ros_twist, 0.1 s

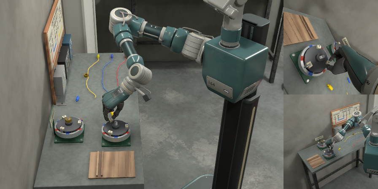R 477 -224 73, 4 -23 -97, 98 -19 8, 3, tips 15 35 124, 16 61 125, 7 45 63, -10 42 56, -22 42 51. Base. Camera 1257 846 1063, -55 -62 -55, -75 66 1

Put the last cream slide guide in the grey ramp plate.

twist: {linear: {x: -0.009, y: -0.006, z: 0.006}, angular: {x: 0.10, y: 0.01, z: 0.05}}
gripper: {position: 0.000}
thumb: {thumb_x: 0.000, thumb_y: 0.000, thumb_z: 0.000}
index: {index_x: 0.000, index_y: 0.000, index_z: 0.000}
middle: {middle_x: 0.000, middle_y: 0.000, middle_z: 0.000}
ring: {ring_x: 0.000, ring_y: 0.000, ring_z: 0.000}
little: {little_x: 0.000, little_y: 0.000, little_z: 0.000}
cmd_vel: {linear: {x: 0.000, y: 0.000}, angular: {z: 0.00}}
